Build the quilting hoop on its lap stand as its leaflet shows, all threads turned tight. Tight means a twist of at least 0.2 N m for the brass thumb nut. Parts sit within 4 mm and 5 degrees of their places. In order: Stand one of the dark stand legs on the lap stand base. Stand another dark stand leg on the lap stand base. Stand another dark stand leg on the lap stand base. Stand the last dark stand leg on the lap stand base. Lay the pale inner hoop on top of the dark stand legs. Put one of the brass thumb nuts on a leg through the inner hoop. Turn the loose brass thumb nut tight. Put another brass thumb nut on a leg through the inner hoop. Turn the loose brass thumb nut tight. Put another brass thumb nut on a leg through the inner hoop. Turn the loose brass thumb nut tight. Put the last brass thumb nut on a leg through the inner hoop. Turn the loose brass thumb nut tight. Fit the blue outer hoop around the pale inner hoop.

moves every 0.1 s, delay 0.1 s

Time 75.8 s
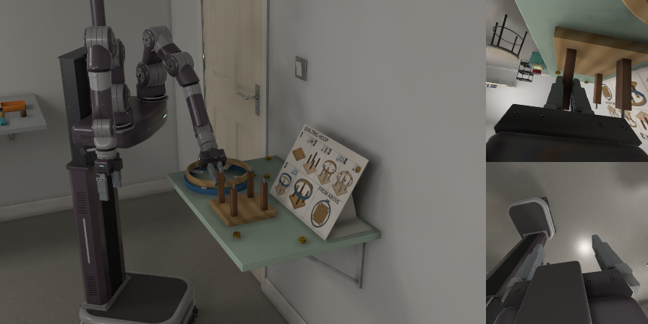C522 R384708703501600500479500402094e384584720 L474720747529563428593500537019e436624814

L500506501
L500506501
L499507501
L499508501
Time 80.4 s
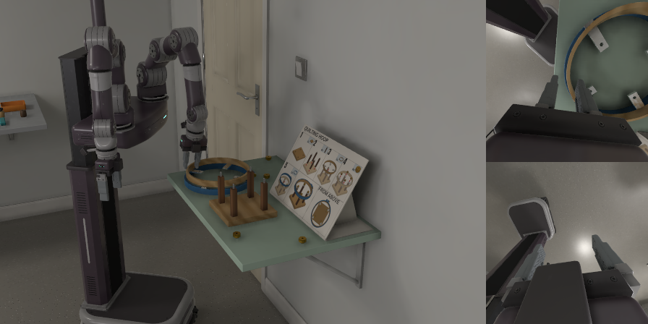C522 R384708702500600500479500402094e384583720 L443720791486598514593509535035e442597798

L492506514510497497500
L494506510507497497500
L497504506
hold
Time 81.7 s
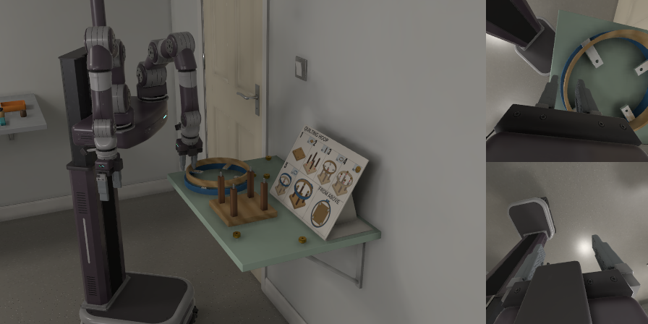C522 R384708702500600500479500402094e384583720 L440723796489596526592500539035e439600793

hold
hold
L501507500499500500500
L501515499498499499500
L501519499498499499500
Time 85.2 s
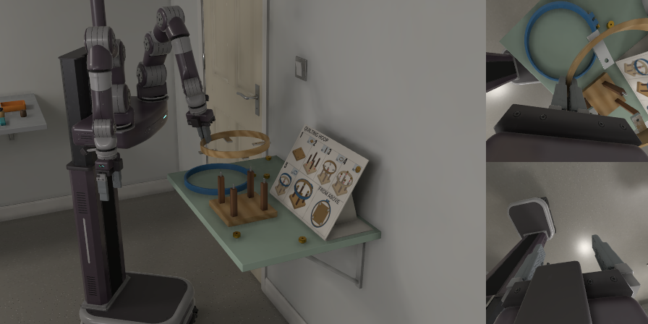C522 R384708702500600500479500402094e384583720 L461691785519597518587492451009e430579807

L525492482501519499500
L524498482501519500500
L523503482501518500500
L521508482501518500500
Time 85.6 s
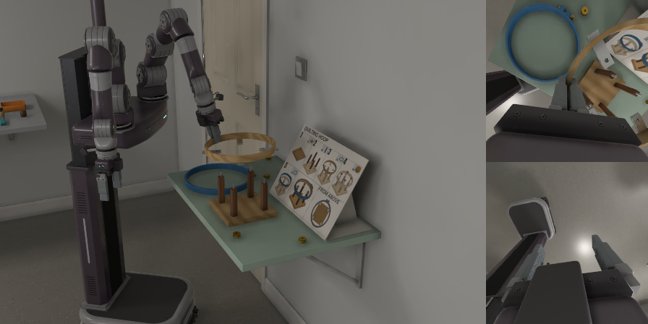C522 R384708702500600500479500402094e384583720 L471689777522596515570495429009e433581806

L520512482500518501500
L518516484500518501500
L516519486500517501500
L511518490500512500500
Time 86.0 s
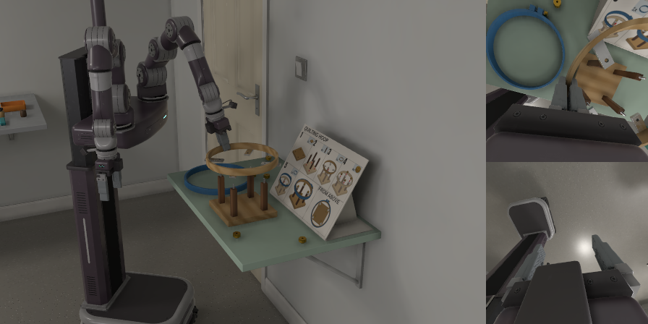C522 R384708702500600500479500402094e384583720 L480695770524597511549498413009e438588801

L507514493499507500500
L503507497498504500500
hold
hold
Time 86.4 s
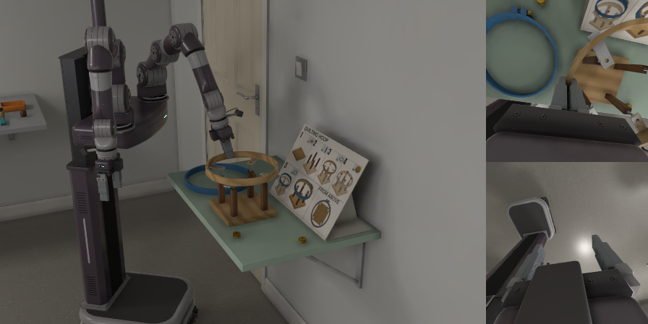C522 R384708702500600500479500402094e384583720 L483700767524597509539499408009e442593798

L499499501499499499500
L499499501
hold
hold
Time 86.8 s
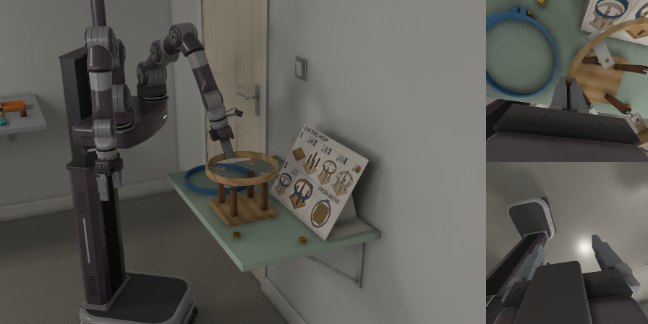C522 R384708702500600500479500402094e384583720 L482700767524597509540498408009e442593798

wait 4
L499500500
L499502499498500500500
L500503499497500500500
L500504500
L499505501
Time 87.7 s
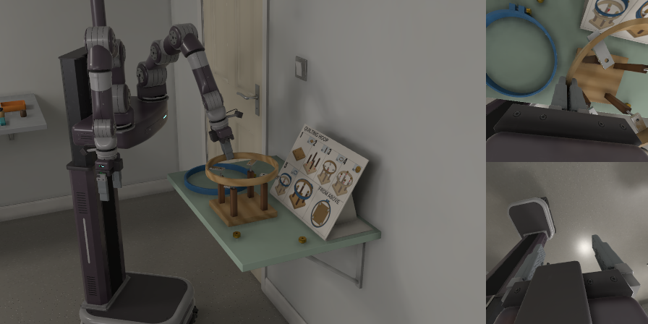C522 R384708702500600500479500402094e384583720 L482701767524597507540497408009e442594798

L499505501
L499505501
L500505501
L500504501
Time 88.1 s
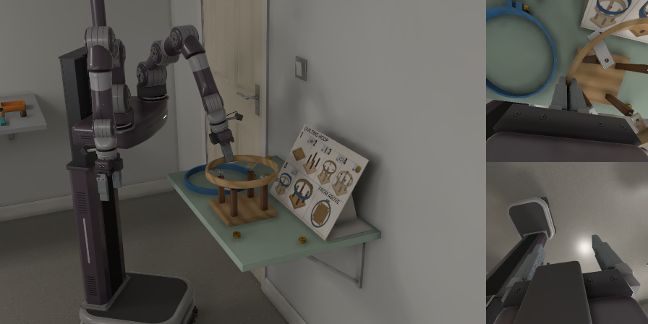C522 R384708702500600500479500402094e384583720 L482704767524597507540497408009e443595797

L500504500
L499504500
L499505501
L499505501
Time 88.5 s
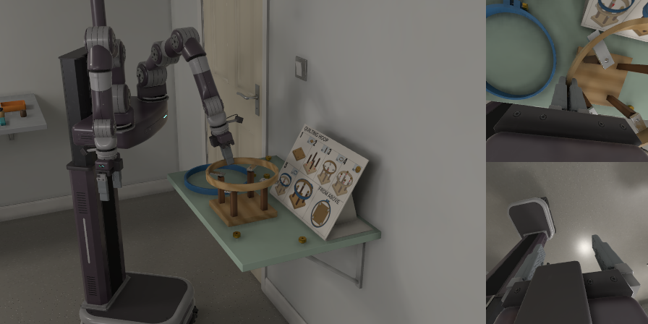C522 R384708702500600500479500402094e384583720 L483706766524597507540497408009e443597797

L499504501
L499502501
L499498501
L500498501
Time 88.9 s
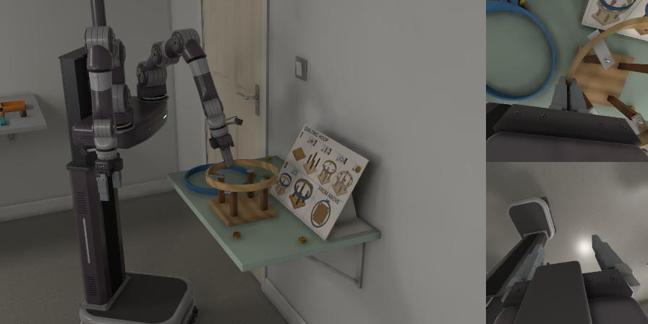C522 R384708702500600500479500402094e384583720 L482708766524597506540496408009e444598796

hold
hold
hold
hold
L500499501500500500527
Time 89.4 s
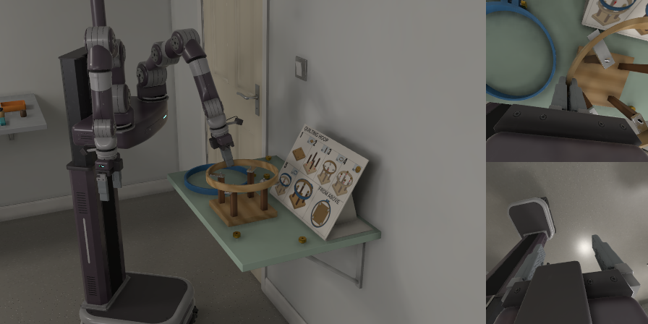C522 R384708702500600500479500402094e384583720 L482708766524597507540497408009e444598796

hold
hold
hold
hold
hold
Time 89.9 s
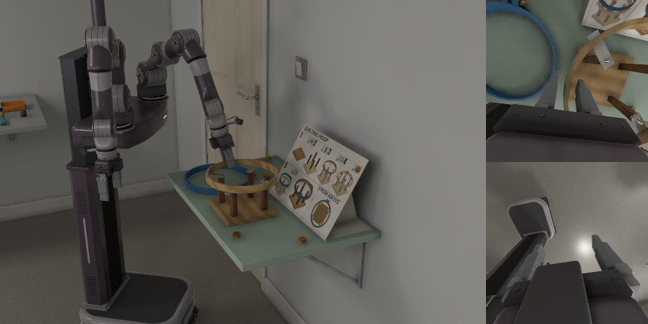C522 R384708702500600500479500402094e384583720 L483708766524597507540497408036e444598796

L499491501
L500482503499498500503
L503474509499495501500
L506471518499491501500
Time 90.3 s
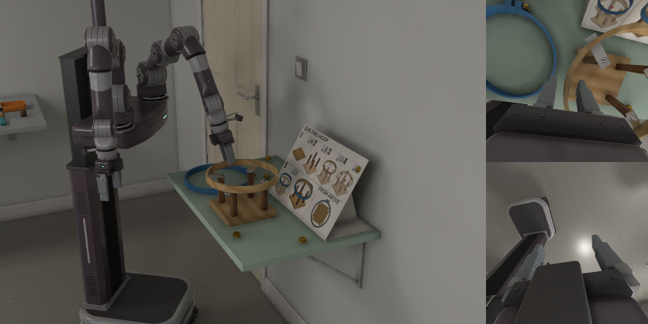C522 R384708702500600500479500402094e384583720 L483703767523597507542496409039e443596797

L511477530498486501500
L515487541497483502500
L517498547497482502500
L518505547498482502500
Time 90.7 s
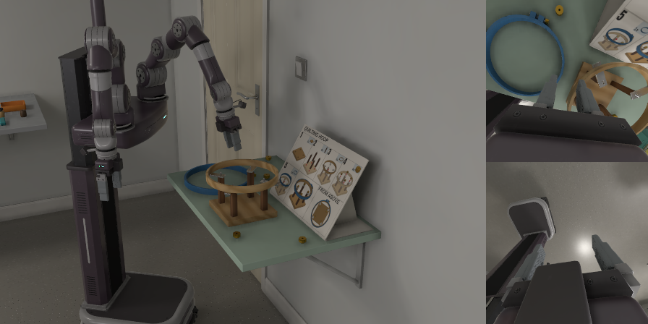C522 R384708702500600500479500402094e384583720 L489696783519598507562494422039e446587809

L518509547498481502500
L518511547498481502500
L518512547498482502500
L518513547497482501500
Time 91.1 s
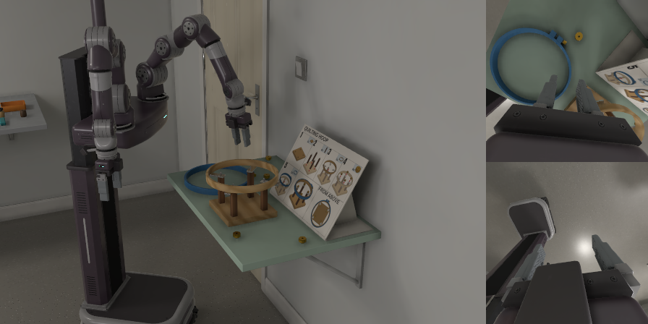C522 R384708702500600500479500402094e384584720 L497700801513599508581494441039e455589818

L518514547497482501500
L517515546498482501500
L517516546498482501500
L517517546498482502500
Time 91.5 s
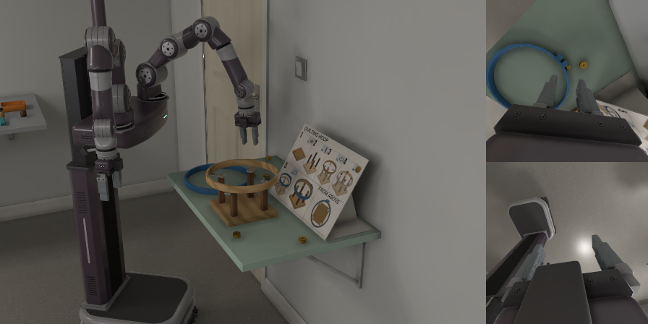C522 R384708702500600500479500402094e384584720 L504706818510599508592494461039e461592826

L517517545497482502500
L517517545497482501500
L517518545498481501500
L517518544498481501500
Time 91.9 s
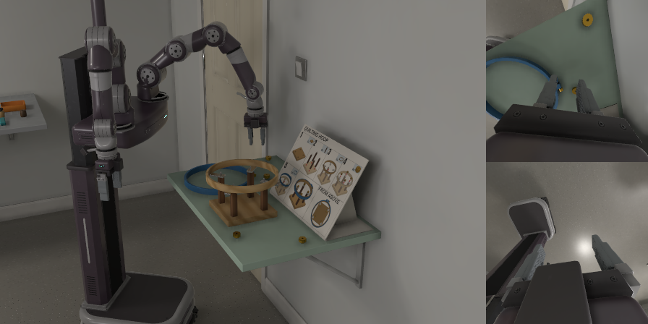C522 R385708703500600500479500402094e384583720 L512713836505600505599496487039e469599838

L517519543498482501500
L517521543498482501500
L516523541498483501500
L514524537498484501500
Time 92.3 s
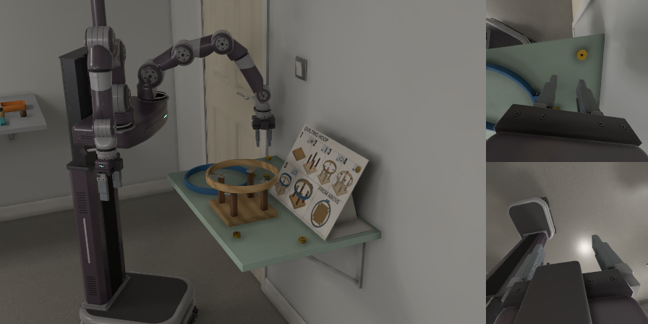C522 R384708703500600500479500402094e384583720 L519721854501600502599498514039e476609851

L510522528498487501500
L506517518499491500500
L503509509
hold
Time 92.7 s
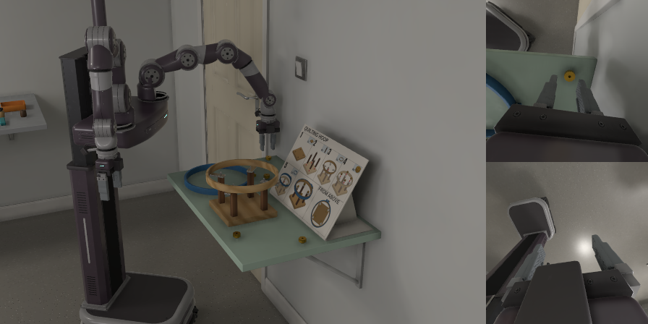C522 R385708703500600500479500402094e384583720 L523730864499600500596501530039e479620859

hold
L500499499500500500500
hold
hold
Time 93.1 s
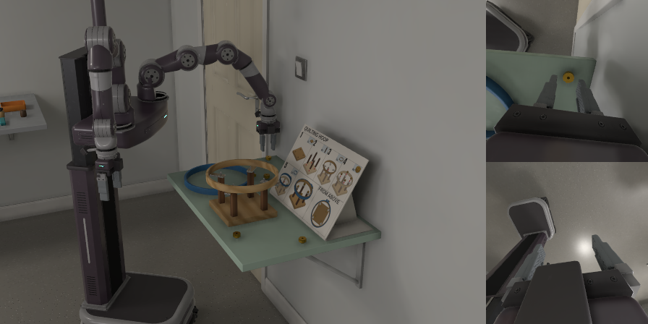C522 R384708703500600500479500402094e384583720 L524730865500600500595500530039e479621860

hold
hold
L498499500
hold
L499499500
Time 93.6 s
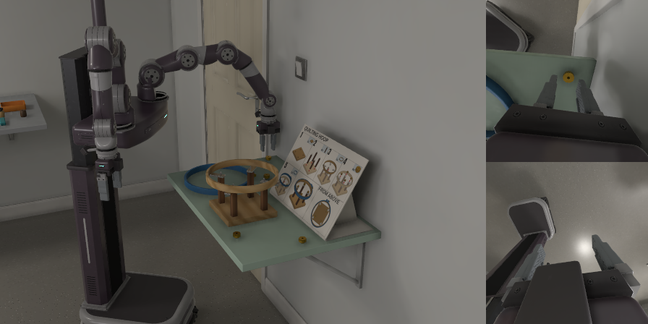C522 R384708703500600500479500402094e384583720 L524730864500600500596500530039e479621860

hold
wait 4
L501507499
L502515499500499499500
L502520499
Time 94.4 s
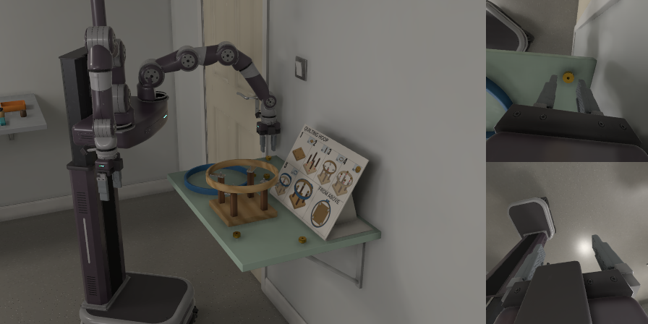C522 R384708703500600500479500402094e384583720 L524732864500600500595500530039e479622860

L501519500
L500515500
L499511500
L500506500
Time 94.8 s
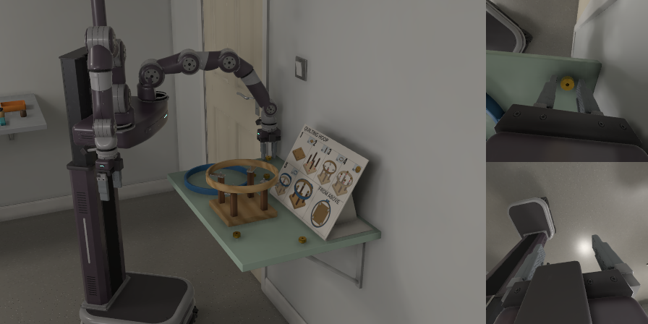C522 R385708703500600500479500402094e384583720 L525740864500600500595500530039e481629860

hold
hold
L499499500500500500461
hold
